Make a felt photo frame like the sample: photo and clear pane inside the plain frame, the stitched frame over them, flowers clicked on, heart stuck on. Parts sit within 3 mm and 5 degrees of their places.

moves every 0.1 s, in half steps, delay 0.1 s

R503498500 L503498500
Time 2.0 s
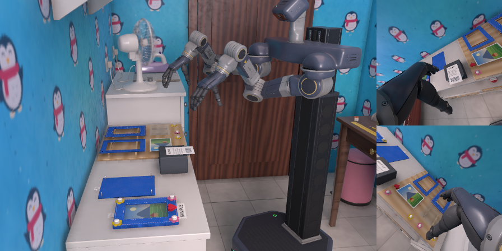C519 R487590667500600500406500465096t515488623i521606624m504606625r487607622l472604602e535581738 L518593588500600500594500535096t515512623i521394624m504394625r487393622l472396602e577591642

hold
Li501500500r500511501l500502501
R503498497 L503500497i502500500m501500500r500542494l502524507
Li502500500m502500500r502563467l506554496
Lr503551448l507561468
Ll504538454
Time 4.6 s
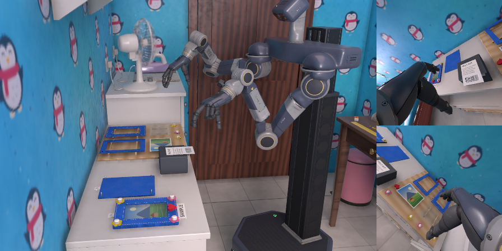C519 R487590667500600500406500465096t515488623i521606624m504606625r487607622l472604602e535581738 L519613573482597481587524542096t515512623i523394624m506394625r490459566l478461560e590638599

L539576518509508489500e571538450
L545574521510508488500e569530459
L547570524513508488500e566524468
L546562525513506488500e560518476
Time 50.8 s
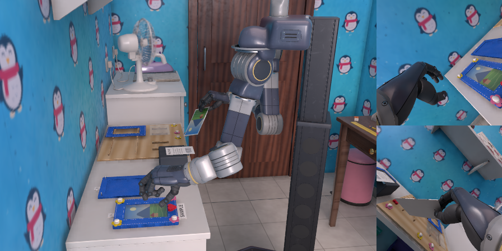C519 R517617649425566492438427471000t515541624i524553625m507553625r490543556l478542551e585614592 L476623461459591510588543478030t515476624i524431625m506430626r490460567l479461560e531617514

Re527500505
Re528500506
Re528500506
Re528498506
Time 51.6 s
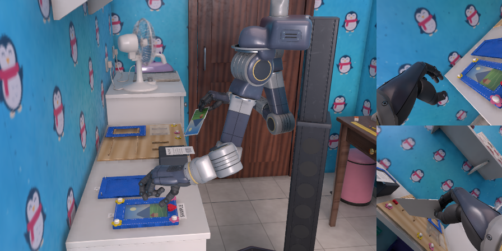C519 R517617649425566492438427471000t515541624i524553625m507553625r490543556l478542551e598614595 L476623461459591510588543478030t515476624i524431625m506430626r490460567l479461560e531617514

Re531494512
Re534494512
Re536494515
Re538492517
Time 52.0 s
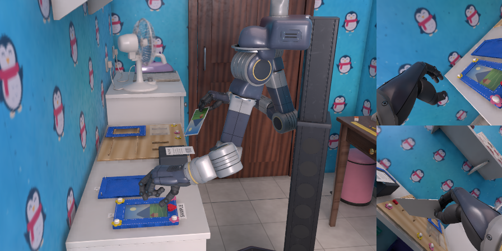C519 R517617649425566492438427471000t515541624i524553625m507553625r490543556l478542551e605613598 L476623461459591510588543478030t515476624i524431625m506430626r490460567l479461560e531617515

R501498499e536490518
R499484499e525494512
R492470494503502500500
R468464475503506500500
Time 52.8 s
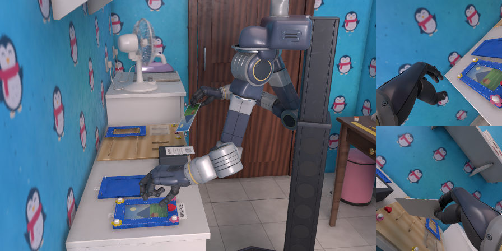C519 R502609639427568499435429472000t515541624i524553625m507553625r490543556l478542551e613611604 L476623460459591510588543478030t515476624i524431625m506430626r490460567l479461560e531617515

R411498430509514497500
R423496430509514497500
R437496433507512499500
R444498438507510499500
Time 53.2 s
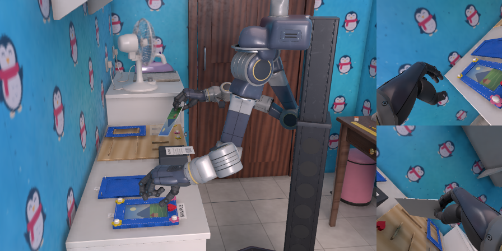C519 R484609624429570510431433474000t515541624i524553625m507553625r490543556l478542551e608614609 L476623461459591510588542478030t515476624i524431625m506430626r490460567l479461560e531617515

R452498438507510499500
R459498439507510499500
R464498438507508499500
R466498435509508497500
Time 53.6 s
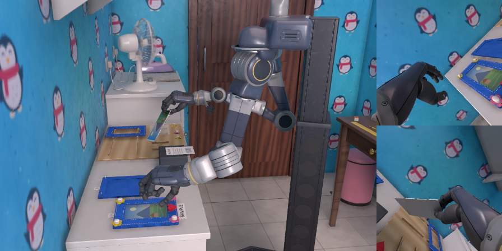C519 R474609611431570519428435476000t515541624i524553625m507553625r490543556l478542551e599617611 L476623460459591510588542478030t515476624i524431625m506430626r490460567l479461560e531617515

R469498430509510497500
R469498427507512499500
R467500416507512499500
R462500401509514497500
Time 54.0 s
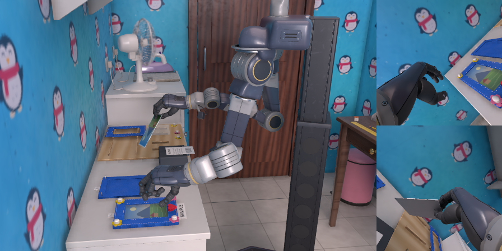C519 R466609596434570529424439477000t515541624i524553625m507553625r490543556l478542551e580619623 L476623460459591510588543478030t515476624i524431625m506430626r490460567l479461560e531617515

R458496394510516496500
R456494393509516497500
R458496391509514497500
R461496391509512497500t501510496i499495498
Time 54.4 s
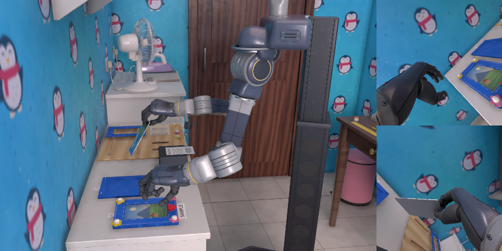C519 R455609571441568543420442482000t515541624i524553625m507553625r490543556l478542551e545609620 L476623461459591510588542478030t515476624i524431625m506430626r490460567l479461560e531617515

R461500391507512496500
R461506394507510496500
R466520406506508497500
R472536421504506499500
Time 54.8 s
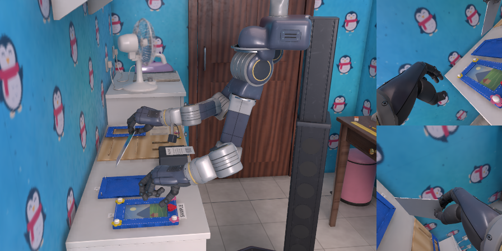C519 R447609550446567551418445485000t515541624i524554625m507553625r490543556l478542551e531594597 L476623460459591510588542478030t515476624i524431625m506430626r490460567l479461560e531617515

R482544449503504497500
R492544477
R499540496
R501532501500500500500
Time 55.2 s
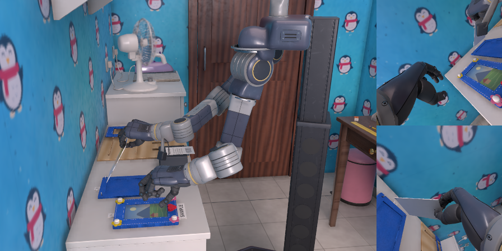C519 R444618541448566554417446487000t515541624i524554625m507553625r490543556l478542551e531588585 L476623460459591510588543478030t515476624i524431625m506430626r490460567l479461560e531617515

R503520503
hold
R503500500
hold
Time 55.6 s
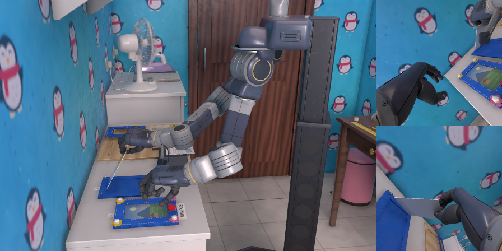C519 R443622541448566554417446487000t515541624i524554625m507553625r490543556l478542551e532588584 L476623460459591510588542478030t515476624i524431625m506430626r490460567l479461560e531617515

hold
R501506501
R499516499503498500500
R499518499
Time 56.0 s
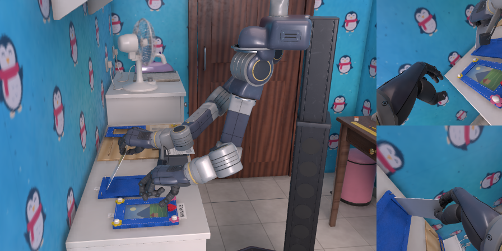C519 R443624541448566555417446486000t515541624i524554625m507553625r490543556l478542551e532588583 L476623460459591510588543478030t515476624i524431625m506430626r490460567l479461560e531617515

R500512503
R500506506
R500504506501500501500
R500504500504500504500
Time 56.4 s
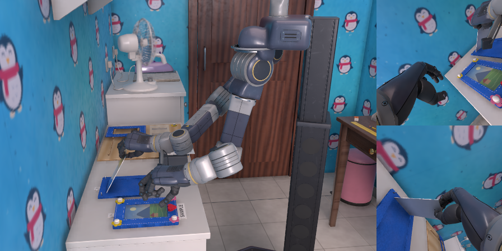C519 R442626541448565555417446485000t515542624i524554625m507553625r490543556l478542551e532588582 L476623460459591510588543478030t515476624i524431625m506430626r490460567l479461560e531617515

R499504496507500504500t501508497
R499504493507500502500t500503499i499498499m499498499
R503502492506500500500t500499500i500501500m500501500
R509504497499502499500t500498500i500502500m500502500
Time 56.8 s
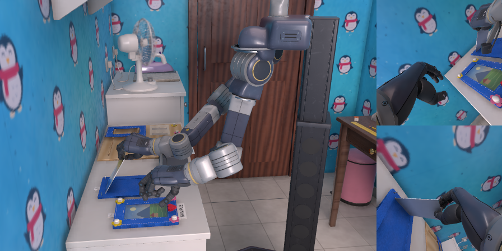C519 R442627539447561558418445483000t515540624i524554625m507554625r490543556l478542551e534584576 L476623460459591510588542478030t515476624i524431625m506430626r490460567l479461560e531617515

R514506503490502495500t500500499i500501500m501500500
R518506508483502494500t500499500i500501500m500501500
R517506509482502492500t500498500i500502500m500503500
R518508508482502492500t500487501i500511500m500513500r500498504l500499501
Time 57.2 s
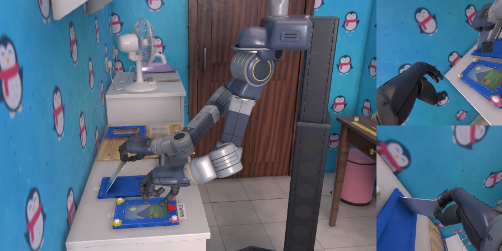C519 R445629540451571551415448491004t515538624i524557625m507556625r490543556l478542551e533588582 L476623461459591510588542478030t515476624i524431625m506430626r490460567l479461560e531617515

R518510508479502492500t500494501i500506501m500506500r500499504l501497503
R518516508478502491500t500490500i500509500m499509500r500497504l501498505
R517518509476504489500t500498500i500502500m499501500r500499505
R515520508476504489500t500490500i500509500m499510500r500500504
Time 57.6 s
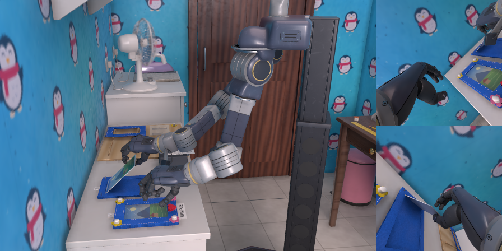C519 R449634541458582539411454501022t515528624i524566625m506566625r490541562l479539556e534593588 L476623460459591510588543478030t515476624i524431625m506430626r490460567l479461560e531617515

R515524508476502489500t500497500i500502500m500502500r500500503l500500502
R515528510476502489500t500490500i500509500m500509500r500500502
R512528510476504489500t500492500i500507500m500507500r500500502l500500502
R511528509476504489500r500500502
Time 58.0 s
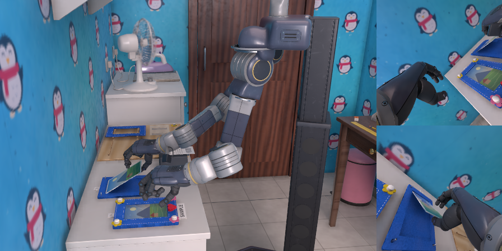C519 R451640542464590526408461510039t515519624i524574625m506574625r490541565l479539558e536598594 L476623460459591510588543478030t515476624i524431625m506430626r490460567l479461560e531617515

R511530509476502489500l500500502
R508528509479502492500r500499501
R505528509482502492500
R504524507483502491500
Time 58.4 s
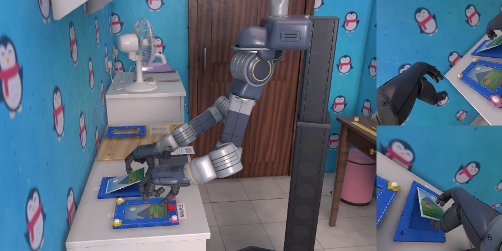C519 R453647543472595510406471517045t515516624i524576625m506577625r490540566l478539560e538601598 L476623460459591510588543478030t515476624i524431625m506430626r490460567l479461560e531617515

R505522506485502492500
R507512504
R513506505497500500500
R517502503
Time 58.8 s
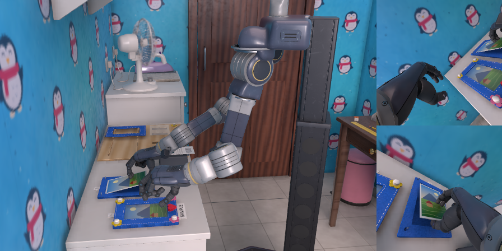C519 R455650544474597505405474520046t515516624i524576625m506577625r490540566l478539560e540603600 L476623460459591510588543478030t515476624i524431625m506430626r490460567l479461560e531617515

R520500503
R518498502
R517500503
R513498502t500501500
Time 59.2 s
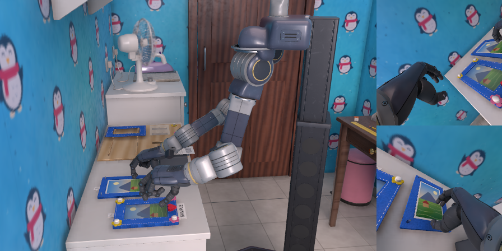C519 R458650544474597505405474520046t515516624i524576625m506577625r490540566l478539560e542605601 L476623460459591510588543478030t515476624i524431625m506430626r490460567l479461560e531617515

hold
hold
R501484501
R501464501
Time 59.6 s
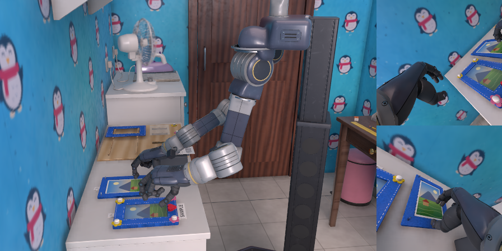C519 R459649544474597505405474519045t515517624i524576625m506577625r490540566l478539560e542605602 L476623460459591510588542478030t515476624i524431625m506430626r490460567l479461560e531617515

R501444501e487492504
R501432501t500504500i500496500m500496500
R501440501t500505500i500495500m500495500
R501458501t500505500i500495500m500495500
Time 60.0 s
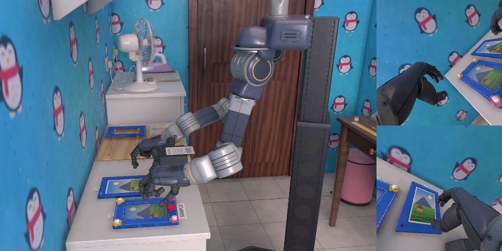C519 R458637544474596505405474519039t515520624i524573625m506574625r490540566l478539560e540604602 L476623460459591510588543478030t515476624i524431625m506430626r490460567l479461560e531617515

R501478501t500504500i500496500m500496500
Rt500502500i500499500m500499500
Rt500507499i499496499m500496499r500500498l501500498
Rt500501500i500499500m500499500r499500500l501500500
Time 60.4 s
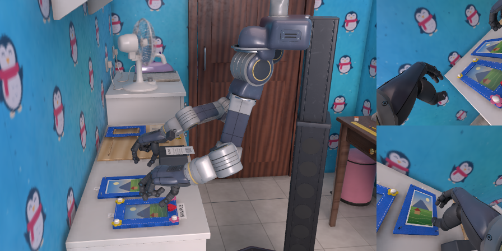C519 R458634544474597505405474520031t515524624i524570625m506570625r490540566l479539559e540604602 L476623460459591510588543478030t515476624i524431625m506430626r490460567l479461560e531617515

Rt500499500i500501500
Rt500498501i500501501r500500501l500500501 B502495500
Rt500499500 B505488500
B510479500
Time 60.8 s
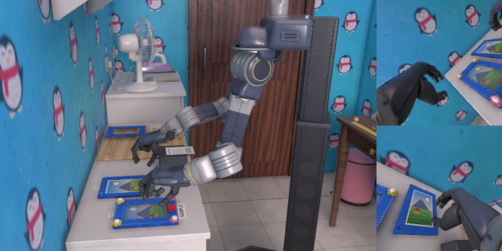C519 R458634547474596506405474519030t515524624i524570626m506569625r490540566l479539560e540604604 L476623463459590510588543479030t515476624i524431625m506430626r490460567l479461560e531617517

B514470500
B517462500
B519455499
B522450499
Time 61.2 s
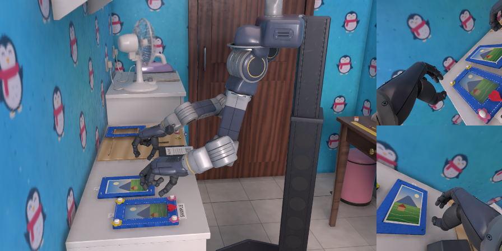C519 R456634567474597505406474520030t515524624i524569626m506569625r490540566l479539560e538604622 L474623483459591510588542478030t515476624i524431625m506430626r490460567l479461560e530617534

B524445500
B526442500
B527439499
B528437499
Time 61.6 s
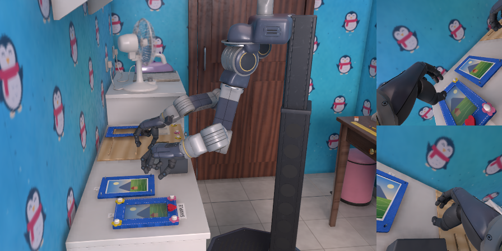C519 R454634591474597505406474520030t515524624i524569626m506569625r490540566l479539560e536604649 L472623508459591510588543478030t515476624i524431625m506430626r490460567l479461560e527617562

B528437499
B527439500
B526442500
B524445500
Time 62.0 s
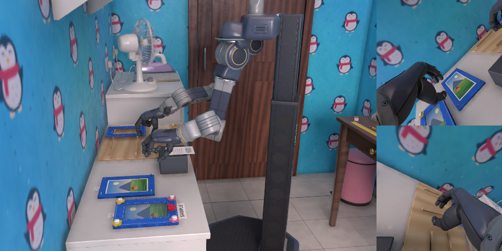C519 R452634621474597505406474520030t515524624i524569626m506569625r490540566l479539560e533604678 L469623538459591510588542478030t515476624i524431625m506430626r490460567l479461560e524617591

B522450499
B520455499
B517462499
B513470500
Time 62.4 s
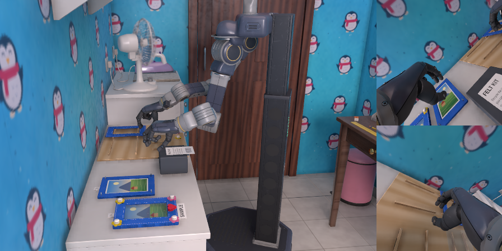C519 R450634643474597505406474520030t515524624i524569626m506569625r490540566l479539560e531604700 L467623560459591510588542478030t515476624i524431625m506430626r490460567l479461560e522617613

B510479500
B506487500
hold
hold
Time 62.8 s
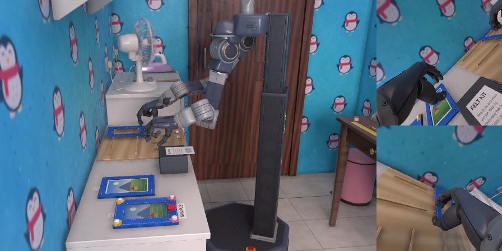C519 R449634650474597505406474520030t515524624i524569626m506569625r490540566l479539560e531604707 L467623567459591510588542478030t515476624i524431625m506430626r490460567l479461560e522617620

B500500500
hold
Le516504496
Le524506494
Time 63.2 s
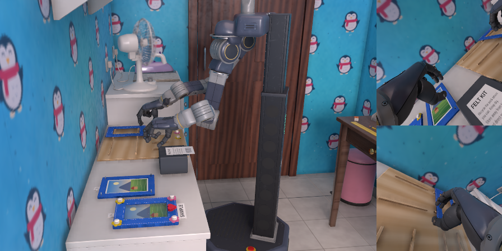C519 R449634650474597505406474520030t515524624i524569626m506569625r490540566l479539560e531604707 L467623566459591510588542478030t515476624i524431625m506430626r490460567l479461560e523617620

Le523504495
Lm500501500e520502495
R504500510500498500500 L505500509t500498500i500501500r500500499
R508502529500496497500 L511504526500502503500t501492498i499504499m500504498r500500498l500500498
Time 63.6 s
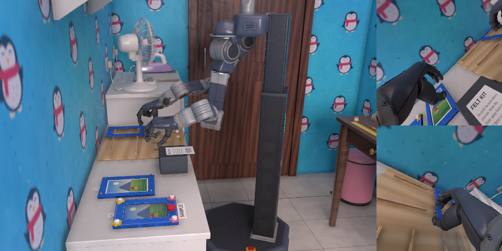C519 R449634650474597505405474520030t515524624i524569626m506569625r490540566l479539560e531604708 L467623567459591510588542478029t515476624i524431625m506431626r490460566l479461560e528618619

R514504556499494493500 L518506554500508506500t500497500i500501500m500502500r500500499l500500499
R520508583499488490500 L528510579501512507500t500492499i499504500m500504499r500500498l500500499
R526512600500482486500 L534512594501516510500t499500500i500500501m501500500r500500501l500500501
R527512607499478482500 L537514603502518514500t500494499i500504499m500504499r500500499l500499499
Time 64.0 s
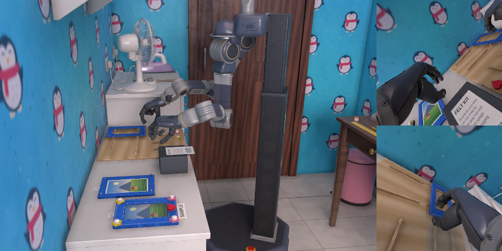C519 R453636667482598503402481511030t515524624i524569626m506569625r490540566l479539560e540611719 L472625582455588514583547471019t515468623i523434625m506435624r490460565l478461559e543618629

R525512611499478482500 L537516606504522516500t500505501i500499500m500499501r500500501l500500501
R522514611499478482500 L535518604504524516500i500499500
R524520604500480483500 L527518604504526516500e578468545
R521528595500482486500 L518520607502526517500m500499500e555468544
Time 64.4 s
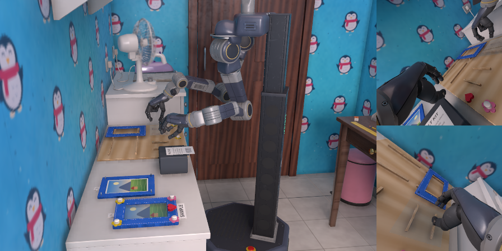C519 R459640690495600500400495495030t515524624i524569626m506569625r490540566l479539560e552615728 L478629606449582525571557459024t515473624i523434625m506434625r490460566l478461559e564612640

R516532570502488490500 L508520608502526517500e531474548
R509532536 L498518609505526517500e517480542
R505524511 L489518607505526517500e508486531
L479520606504526516500e502490520
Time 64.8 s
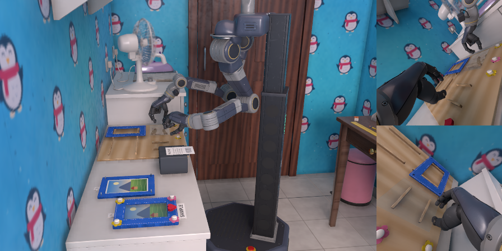C519 R461646700499600500400499490030t515524624i524569626m506569625r490540566l479539560e558617729 L478633630445575537554566448025t515473624i523434625m506434625r490460566l478461560e570607649

R501500499500500500500 L472520604502524514500e498494513
R501500499 L470520602502522514500e496498507
L472526595503518511500e496502498
L473532588501514510500e493506498
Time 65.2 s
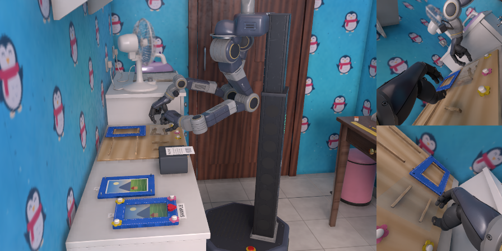C519 R461647700499600500400499490030t515524624i524569626m506569625r490540566l479539560e558617729 L470638656444568548537572441025t515473624i523434625m506434625r490460566l478461560e569606651

L481536562501510507500e490506498
L491534531
L498524510
hold
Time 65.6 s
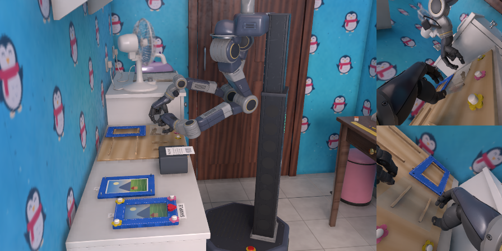C519 R461647700499600500400500490030t515524624i524569626m506569625r490540566l479539560e558617729 L468644663444566550533573441025t515473624i523434625m506434625r490460566l478461560e568607650

hold
hold
L501500499
hold
L501500499
R501498499 L500500497
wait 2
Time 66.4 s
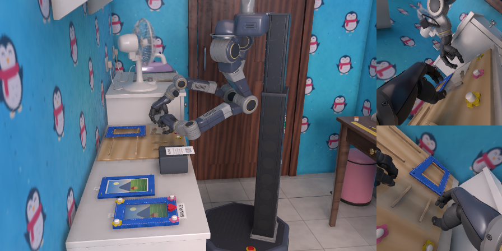C519 R461646700500600500400500490030t515524624i524569626m506569625r490540566l479539560e558617729 L468645662444566550534573441025t515473624i523434625m506434625r490460566l478461560e567608650

hold
R500506500 L501498499497500500500
R499514499499500499500 L500496500
R500514500
R500510500 L500498500499500501500
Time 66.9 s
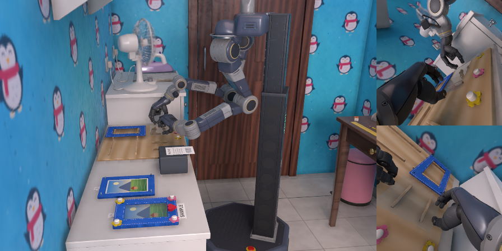C519 R461648700500600500400500490030t515524624i524569626m506569625r490540566l479539560e558617729 L468644662444567549534572440025t515473624i523434625m506434625r490460566l478461560e568607650

R501510501
R503508500
R503506500
R503506500 L501498501
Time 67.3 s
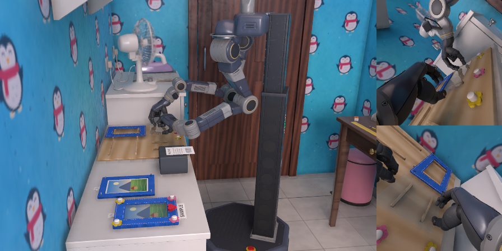C519 R461650700500600500400500490030t515524624i524569626m506569625r490540566l479539560e558617729 L468644662444567549533572439025t515473624i523434625m506434625r490460566l478461560e568607650

R501504499i500500499 L497498508
L494500517
L492502521
L491502522t500495500i500503500m500504500
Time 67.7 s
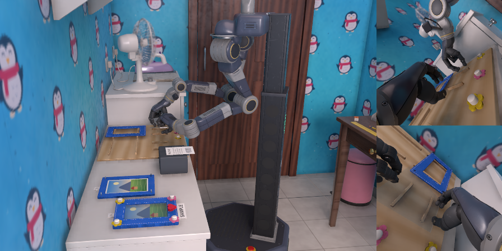C519 R461651700500600500400500490030t515524624i523569625m506569625r490540566l479539560e558617729 L467644665444567549533572439025t515473624i523434625m506434625r490460566l478461560e568608650

L490502521i500504500m500505500
L492502515t500495500i500504500m500505500
Ri501499501 L497500508t500495500i500505500m500505500
Li500504500m500505500
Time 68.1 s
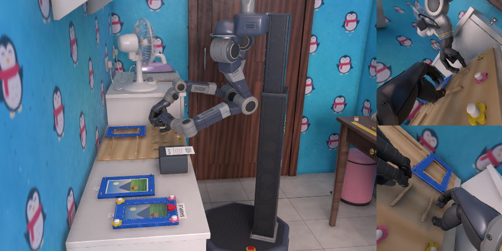C519 R461651700500600500400500490030t515524624i523570625m506569625r490540566l479539560e558617729 L465645669444567549533572439015t515468624i523437625m506439625r490460566l478461560e568608649

Lt500496500i500505500m500505500
Lt500496500i500505500m500505500
Lt500496500i500505500m500505500
Lt500495500i500505500m500503500
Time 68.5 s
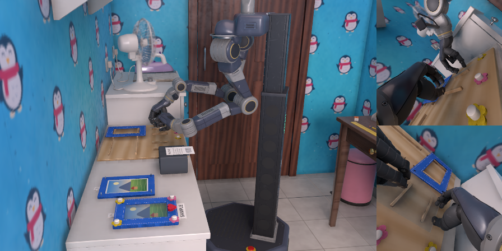C519 R460651700500600500400500490030t515524624i524569626m506569625r490540566l479539560e558617729 L465645669444567549533572439005t515464625i524443625m506444626r490460566l478461560e568608649

Lt499500500i500505500m500500499
Lt500493498i499503499m500504498
Ri500501500 Lt501486495i499505497m500507496r500500497l501499498
Lt502480492i498507496m499509496
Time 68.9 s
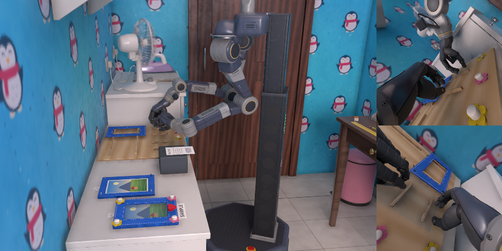C519 R460651700500600500400500490030t515524624i524569626m506569625r490540566l479539560e558617729 L465645669444567549533572439003t515463625i524445626m506445625r490460566l478461560e568608649

Lt502482493r500500497l501499497
Lm499509496r500500497
R503500500 Lt502485494i498508497l501500498
R503484500 Lr500500497l500500498
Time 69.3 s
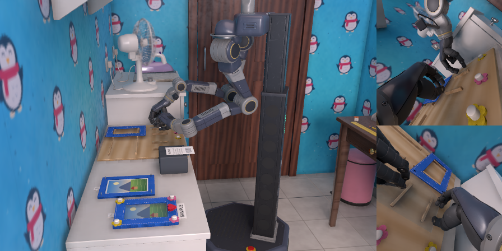C519 R461651700500600499400500490030t515524624i524569625m506569625r490540566l479539560e558617729 L465645669444566549533573440001t515461624i523445625m506445625r490460562l479460556e567608649

R507464502
R518436505 L501500499499500499500r500499497l500500498
R537418510
R561420512501504504500 L501492501t501485494r500499497l500499498
